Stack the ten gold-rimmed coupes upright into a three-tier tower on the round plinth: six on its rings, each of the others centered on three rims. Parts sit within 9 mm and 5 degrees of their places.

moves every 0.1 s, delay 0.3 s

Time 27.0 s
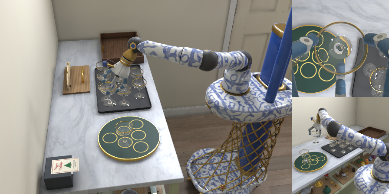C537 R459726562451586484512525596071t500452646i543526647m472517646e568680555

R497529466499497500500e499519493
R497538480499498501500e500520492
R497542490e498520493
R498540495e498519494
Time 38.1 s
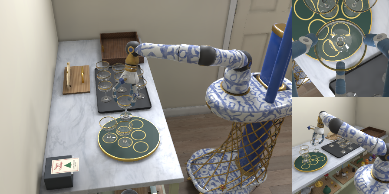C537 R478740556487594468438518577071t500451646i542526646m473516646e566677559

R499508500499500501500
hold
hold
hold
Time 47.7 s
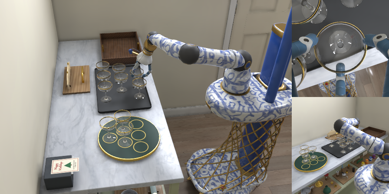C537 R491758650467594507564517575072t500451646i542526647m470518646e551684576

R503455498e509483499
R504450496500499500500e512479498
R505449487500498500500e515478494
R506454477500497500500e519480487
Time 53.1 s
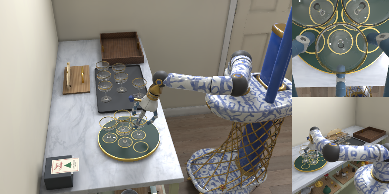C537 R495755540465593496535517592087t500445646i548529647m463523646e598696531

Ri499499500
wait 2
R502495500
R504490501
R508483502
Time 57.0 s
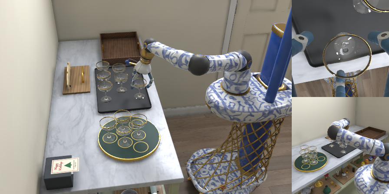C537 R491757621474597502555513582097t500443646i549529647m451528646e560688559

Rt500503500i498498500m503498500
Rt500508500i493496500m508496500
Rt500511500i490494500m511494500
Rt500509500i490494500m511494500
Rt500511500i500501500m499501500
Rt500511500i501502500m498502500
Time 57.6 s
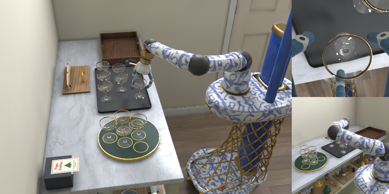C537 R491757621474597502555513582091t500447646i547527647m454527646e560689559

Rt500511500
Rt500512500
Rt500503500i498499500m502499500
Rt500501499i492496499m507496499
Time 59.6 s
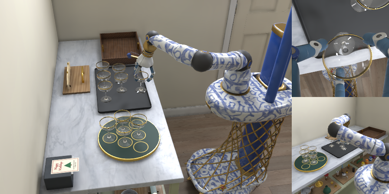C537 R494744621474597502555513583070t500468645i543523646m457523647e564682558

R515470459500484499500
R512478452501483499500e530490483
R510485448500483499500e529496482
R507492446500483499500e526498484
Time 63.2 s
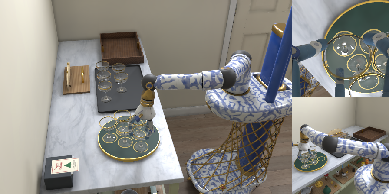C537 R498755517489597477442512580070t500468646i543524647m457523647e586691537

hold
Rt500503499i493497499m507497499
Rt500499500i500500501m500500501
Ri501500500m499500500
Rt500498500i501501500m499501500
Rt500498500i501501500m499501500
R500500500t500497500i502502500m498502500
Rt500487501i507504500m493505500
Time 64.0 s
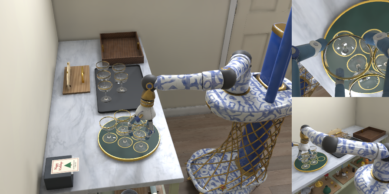C537 R498755517488597478442512580073t500467646i544524647m456524647e586691537

Rt500479501i511507500m489507500
Rt500482500i508505499m492505499
Ri503502499m498502499
Ri498500500m502500500
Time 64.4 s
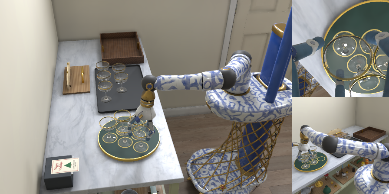C537 R498755516488597478442512580086t500458647i549527647m452527647e586692537

Ri497499500m503499500
Rt500499500i496498500m504498500
Ri496498500
hold
hold
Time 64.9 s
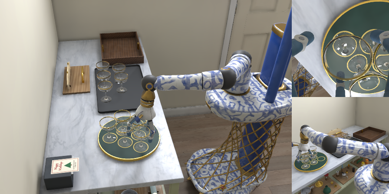C537 R498755517488597478442512580100t500444646i552530647m449529646e586691537

hold
R502495501
R504489503
R508481505
R511475509e512486499
R517471519e517482499
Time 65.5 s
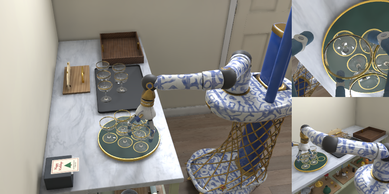C537 R498754517488597477442512580097t500444646i549529647m451528646e586691536

R520470529500501500500e520479499
R517474540500504499500e515480502
R509479547500507499500e507482505
R500485552500511499500e499487507
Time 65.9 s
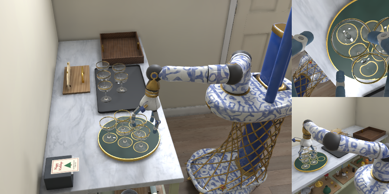C537 R504744523488597477442512580097t500444646i549529647m451528646e592685536

R494490552500515500500e492492507
R489495553500518500500e487496507
R486497551500519500500e483498508
R483500550500519500500e479500510
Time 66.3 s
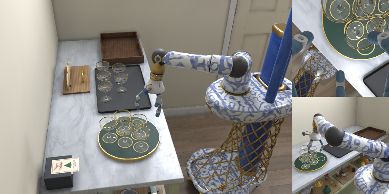C537 R507735542485596477452513587097t500444646i549529647m451528646e596677538

R481502549500519501500e477503511
R480503549500519501500e476504512
R480503548500518501500e475505512
R480503547500518501500e474505514
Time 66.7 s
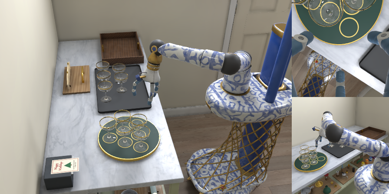C537 R501735563479596481477514596097t500444646i549529647m451528646e589676541

R480503547500519501500e475506515
R481504548500519501500e475507517
R481504548500519502500e475507518
R481504548500518502500e475508519
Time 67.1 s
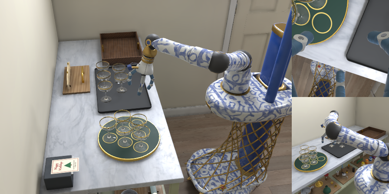C537 R492736584474596487503515599097t500444646i549529647m451528646e578678547

R482504548500518502500e475509521
R482504547500519502500e477509522
R483505548500519502500e477509524
R484505549501519502500e478509525
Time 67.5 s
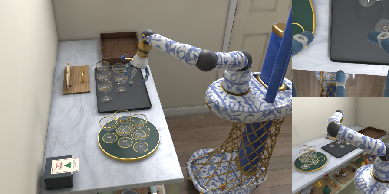C537 R484738604470595494529515594097t500444646i549529647m451528646e567680555

R485505549501518502500e479510526
R485505549501518502500e479511528
R485506550500517502500e480511531
R486507551500515502500e481511534
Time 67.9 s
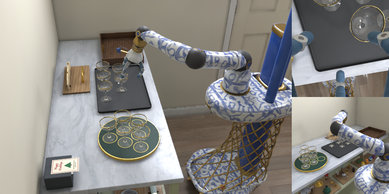C537 R477740625468595503554516583097t500444646i549529647m451528646e557684566

R487507551500511501500e483509538
R489506547501506501500e485507538
R491505540e489507533
R494504527
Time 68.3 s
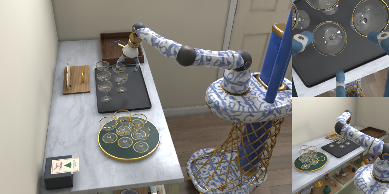C537 R471743646468594510571517568097t500444646i549529647m451528646e548689579

R497502517500500501500
R499500508
hold
hold
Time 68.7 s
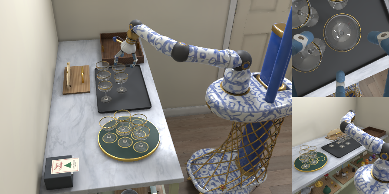C537 R468745661468594512574517566097t500444646i549529647m451528646e543692594

hold
R499503500
R498507500
R496515500
R495520500
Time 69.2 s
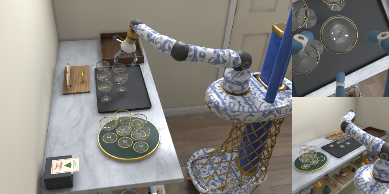C537 R468745662468594512573517566097t500444646i549529647m451528646e543692596

R494523501
R493522501
R494517501
R497511501
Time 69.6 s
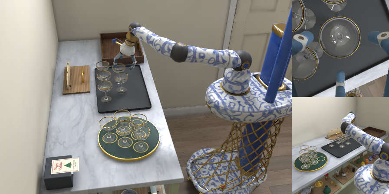C537 R466750662468594511573517566097t500444646i549529647m451528646e542694596

hold
R500501500
hold
hold
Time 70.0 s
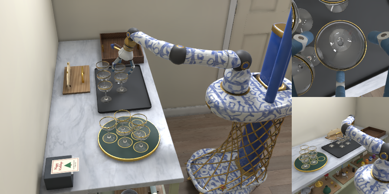C537 R464758663468594512574517566097t500444646i549529647m451528646e541698598

Rt500501500i498498500m503498500
Rt500506500i493496500m508496500
Rt500510500i490494500m511494500
Rt500510500i490494500m511494500
Rt500499500i501500500m510494500
Rm510494500
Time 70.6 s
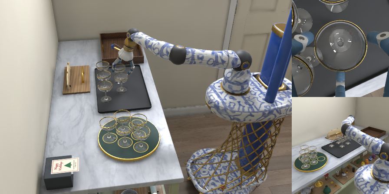C537 R464758663468594512573517566092t500445646i547527647m454527646e541698598

Rm510494500
Rm510494500
Rt500502500i498499500m501499500
Rt500507499i492496499m504498498
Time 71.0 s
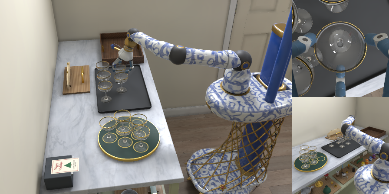C537 R464758663468594512573517566078t500448647i544526647m466520646e541698598

Rt500511499i486493498m508496496
R500499500t500511499i486491498m511494496
Re499504500
hold
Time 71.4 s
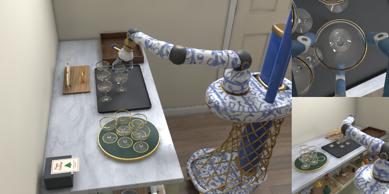C537 R464758663468594512573517566074t500449646i544526647m471517647e541698598

hold
hold
R500494500
R500487500
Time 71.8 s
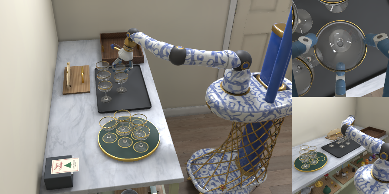C537 R464758663468594512573517566072t500450646i543526646m472517646e541699598

R501476500
R502465500
R504454498500498500500e504479503
R505448495500495500500e506476502
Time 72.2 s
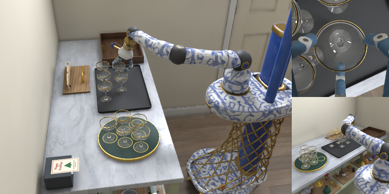C537 R464755663468594512573517566072t500450646i543526646m472517646e541698598

R508451488500489500500e508474498
R510456480500485500500e510474492
R512466472500483500500e510478485
R513475467500481499500
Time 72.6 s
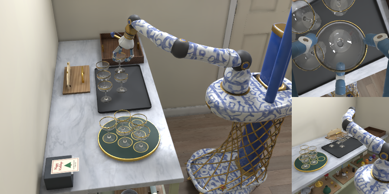C537 R465736661467594510570517570072t500450646i543526646m472516646e543689599

R514483464500481499500
R514487462499481500500
R514491460499481500500e513488476
R514494460500481499500e513491476
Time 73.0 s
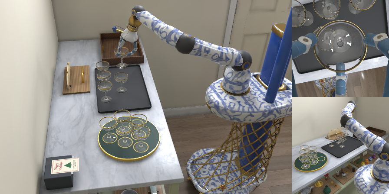C537 R470722649465594502550517585072t500450646i543526646m472516646e548679592

R514497460500481499500e514492476
R514498459500481499500i488490498m511495496e515492477
R515499459499481499500e515493479
R514500459499481499500e516493480
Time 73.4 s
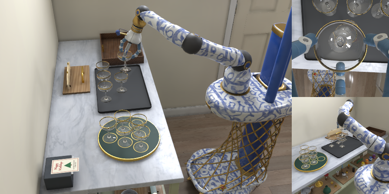C537 R476719632466594492525517595072t500450646i543526646m472516646e554674582

R514500460499481500500e516493481
R514500459500481500500e516494482
R514500459500481499500m510495497e516495483
R514501460500482499500e515495485
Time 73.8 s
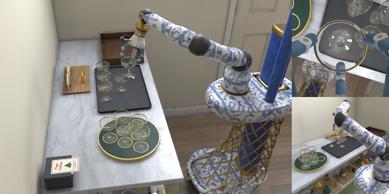C537 R483719613470594482495517598072t500450646i543525646m472517646e562670570

R513503461499482500500e515496485
R513505460499481500500e514498486
R512508460500481499500e512500487
R511512461500481499500e511502487
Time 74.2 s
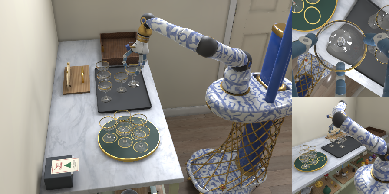C537 R488719598475594476472517595072t500450646i543525646m472517646e567668565

R509519461499482500500e508505487
R507526462499483500500e506509486
R503536468500487500500e502514487
R499543476500492500500e498519488
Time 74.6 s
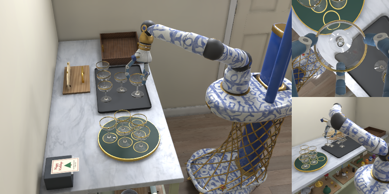C537 R493724581483594470447517583072t500450646i543525646m472517646e573668558

R497545485e494521491
R495539492e492519495
R496527497e494514497
R497516499
